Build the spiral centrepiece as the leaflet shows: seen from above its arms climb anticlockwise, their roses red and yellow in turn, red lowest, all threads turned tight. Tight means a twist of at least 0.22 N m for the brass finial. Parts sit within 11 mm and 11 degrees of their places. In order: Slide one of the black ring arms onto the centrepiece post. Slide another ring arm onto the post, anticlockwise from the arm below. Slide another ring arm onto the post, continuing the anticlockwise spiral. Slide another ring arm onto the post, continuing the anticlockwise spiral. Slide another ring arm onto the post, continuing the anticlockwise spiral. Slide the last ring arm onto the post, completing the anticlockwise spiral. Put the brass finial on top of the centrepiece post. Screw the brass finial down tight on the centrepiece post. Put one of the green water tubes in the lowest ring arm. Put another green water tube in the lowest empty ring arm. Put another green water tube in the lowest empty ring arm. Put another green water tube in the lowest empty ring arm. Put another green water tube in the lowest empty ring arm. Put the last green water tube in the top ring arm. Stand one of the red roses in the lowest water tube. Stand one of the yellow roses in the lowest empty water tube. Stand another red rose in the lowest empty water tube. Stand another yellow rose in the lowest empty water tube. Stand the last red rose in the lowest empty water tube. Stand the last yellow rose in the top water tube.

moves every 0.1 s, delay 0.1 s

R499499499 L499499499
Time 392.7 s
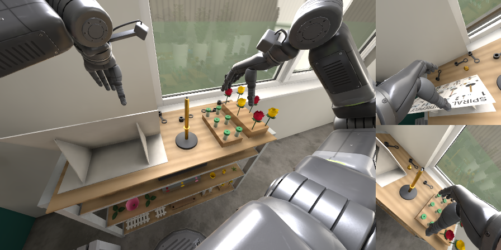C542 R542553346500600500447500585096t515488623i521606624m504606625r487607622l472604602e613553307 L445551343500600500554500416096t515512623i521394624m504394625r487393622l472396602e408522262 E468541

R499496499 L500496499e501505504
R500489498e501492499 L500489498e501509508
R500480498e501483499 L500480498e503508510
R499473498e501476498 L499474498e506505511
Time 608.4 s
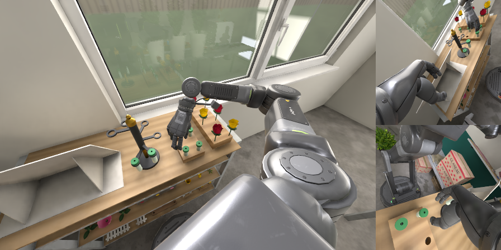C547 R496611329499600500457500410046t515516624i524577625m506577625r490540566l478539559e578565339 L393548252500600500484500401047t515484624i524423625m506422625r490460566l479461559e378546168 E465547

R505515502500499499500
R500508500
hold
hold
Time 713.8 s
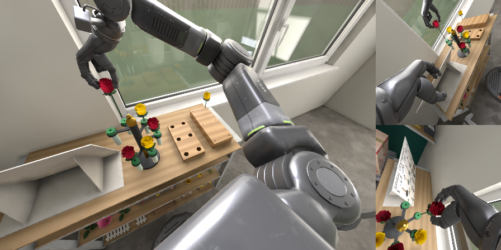C547 R436551340498600500400499508041t514518625i524573625m506574625r490541561l479540555e531537345 L394548252500600500484500401047t515484624i524423625m506422625r490460566l479461559e378546168 E465547

hold
hold
Rt501504499i499498500
R501499499
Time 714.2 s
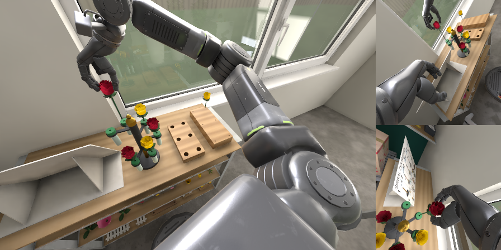C547 R435552340498600499400498508041t514518625i524573625m506574625r490541561l479540555e531537345 L393548252500600500484500401047t515484624i524423625m506422625r490460566l479461559e378546168 E465547

hold
R501500500500500499500
R501500500500500498500
R501500500500500497500
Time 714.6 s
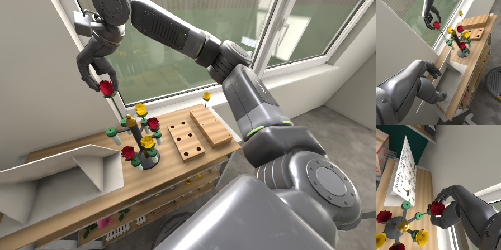C547 R435553340499600499400499508041t515518624i523573625m506574625r490541561l479540555e531537345 L393548252500600500484500401047t515484624i524423625m506422625r490460566l479461559e378546168 E465547

R501500499
hold
hold
hold
hold
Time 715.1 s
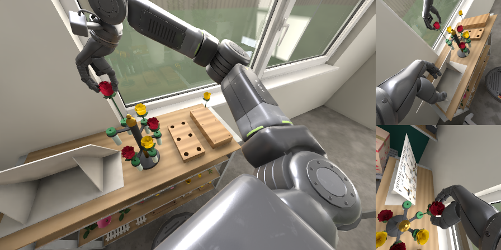C547 R435553339502600499400502508040t515518624i523573625m506574625r490541561l479540555e529537345 L393548252500600500484500401047t515484624i524423625m506422625r490460566l479461559e378546168 E465547

hold
R502499500
R503498501
hold
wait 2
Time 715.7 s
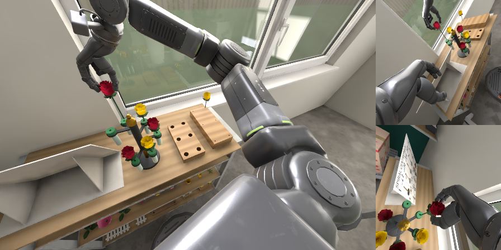C547 R436553340502600499400502508040t515518624i523573625m506574625r490541561l479540555e530537345 L393548252500600500484500401047t515484624i524423625m506422625r490460566l479461559e378546168 E465547

R500500498
R499501497
R499502498
R501503500
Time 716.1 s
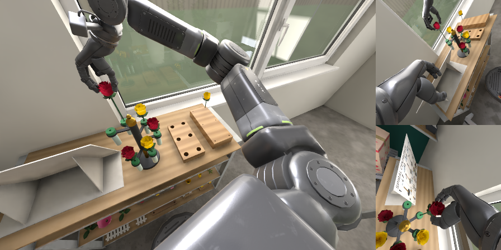C547 R435553339502600499400502508040t515518624i523573625m506574625r490541561l479540555e529537345 L393548252500600500484500401047t515484624i524423625m506422625r490460566l479461559e378546168 E465547

R502504500
R502505500
R502507500
R502510500
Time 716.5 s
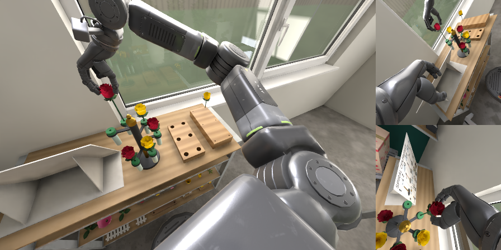C547 R435555339502600499400502508040t515518624i523573625m506574625r490541561l479540555e529538345 L394548252500600500484500401047t515484624i524423625m506422625r490460566l479461559e378546168 E465547

R503514500500500501500
R504518501499500502500
R504521502
R504523501e509512503
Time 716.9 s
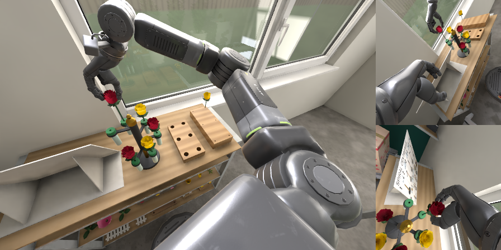C547 R435562340500600499400500508040t515518624i523573625m506574625r490541561l479540555e531542346 L394548252500600500484500401047t515484624i524423625m506422625r490460566l479461559e378546168 E465547

R502524499e506510502 Le500500500
R501523500t499504500i500498500e504509501
R502521500 Le499503502
R502511500
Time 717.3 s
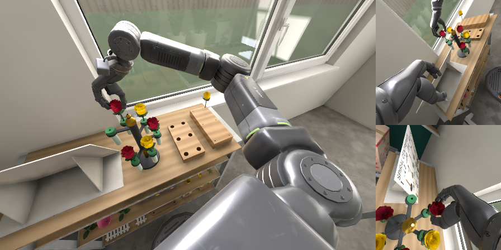C547 R436571340500600498400500508040t515518624i523573625m506574625r490541561l479540555e534545347 L393547252500600500484500401047t515484624i524423625m506422625r490460566l479461559e378545168 E465547

R501503500
hold
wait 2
Rt500502500i500499500m500499500
R502500500t500499500i500499500m500499500
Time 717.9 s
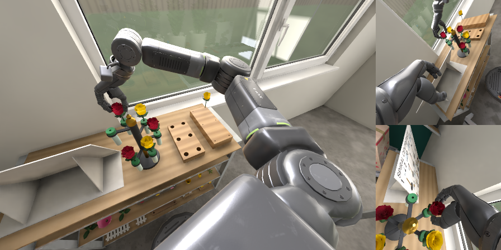C547 R435574340500600499400500508041t514518624i524573625m506574625r490541561l479540555e535547347 L393548252500600500484500401047t515484624i524423625m506422625r490460566l479461559e378546168 E465547

Ri500501500m500501500
Rt500498500i500502500m500502500
Rt500498500i500503500m500503500
Rt500497500i500503500m500504500
Rt501494500i500507500m500506500r500500502l500500502
Rt501495500l500499502
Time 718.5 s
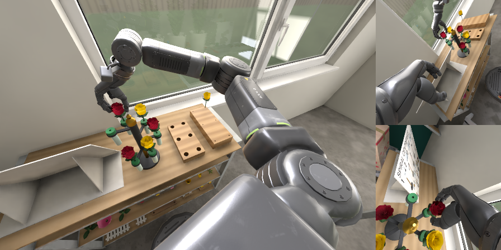C547 R436575340500600498400500508047t514515624i524577625m506578625r490541561l479540555e535547347 L393548252500600500484500401047t515484624i524423625m506422625r490460566l479461559e378546168 E465547

Rt501497500l500499503
Rr500500502
R502495500l500500502
R502489500r500500502
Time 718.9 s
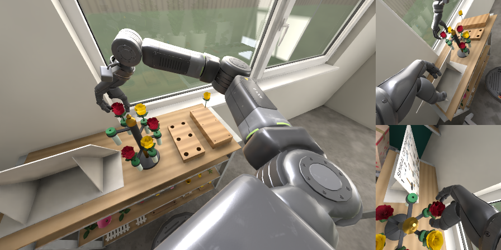C547 R436575340500600498400500508056t515511624i524582625m506582625r490541563l478539558e535547347 L393548252500600500484500401047t515484624i524423625m506422625r490460566l479461559e378546168 E465547

R501480499
R501473499r500499501
R504473502r500499501
R508479508500501500500
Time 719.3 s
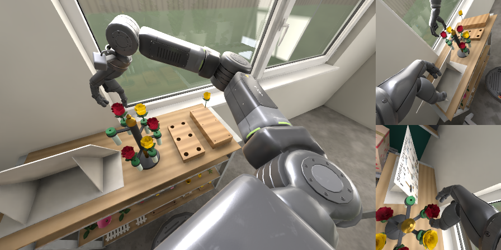C547 R435566340500600499400500508056t515511624i524582625m506582625r490541565l478539559e534544347 L393548252500600500484500401047t515484624i524423625m506422625r490460566l479461559e378546168 E465547

R516490518500502500500t500497500i500503500m500503500
R526499529500503500500
R533506537500504500500i500503500m500503500
R536510541500504500500
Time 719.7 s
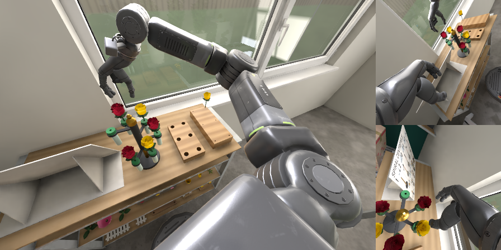C547 R443563348500600499401500511061t515509624i524584625m506584625r490540566l478539559e538543347 L394548252500600500484500401047t515484624i524423625m506422625r490460566l479461559e378546168 E465547

R537511542500505500500
R537512542500505500500
R537513541500505500500
R538514540500504500500e527508497
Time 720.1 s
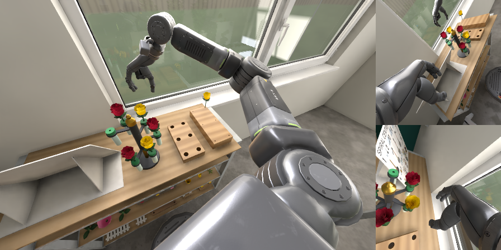C547 R457568365500600498402500517062t515508624i524585625m506585625r490540566l478539559e550548347 L393548252500600500484500401047t515484624i524423625m506422625r490460566l479461559e378546168 E465547

R539514539501504500500e526505496
R541514537501505500500
R542514535500505500500
R544513533500504500500
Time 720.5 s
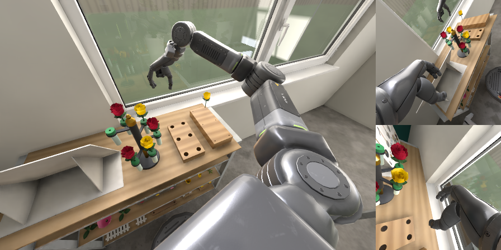C547 R473575381500600499403500524062t515508624i524585625m506585625r490540566l478539559e561551346 L393548252500600500484500401047t515484624i524423625m506422625r490460566l479461559e378546168 E465547

R545513532501504500500
R546513531501505500500
R546513528500505499500e520502493
R547513526500505499500e520501492
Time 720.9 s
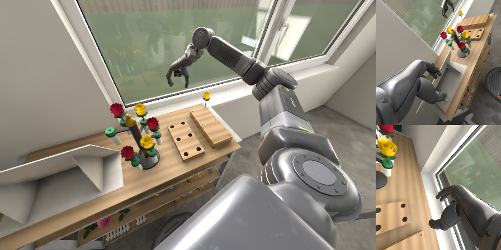C547 R491580395499600499405500530062t515508624i524585625m506585625r490540566l478539559e570554343 L393548252500600500484500401047t515484624i524423625m506422625r490460566l479461559e378546168 E465547

R548514525500504500500e519503492
R549515525501504500500e518504492
R549515524501505500500
R549516523500505499500
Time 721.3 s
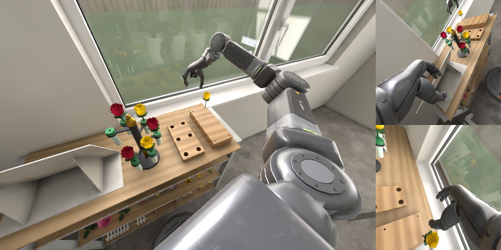C547 R511586405500600500407500536062t515508624i524585625m506585625r490540566l478539559e578556340 L393548252500600500484500401047t515484624i524423625m506422625r490460566l479461559e378546168 E465547

R544517521500504500500
R536517518500503500500
R523516512501502500500
R510515505
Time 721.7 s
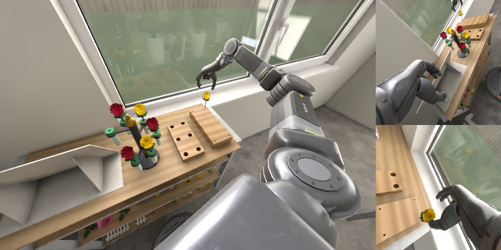C547 R527594414499600499409500541062t515508624i524585625m506585625r490540566l478539559e582558338 L393548252500600500484500401047t515484624i524423625m506422625r490460566l479461559e377546168 E465547

R502511500
R500505499
hold
hold
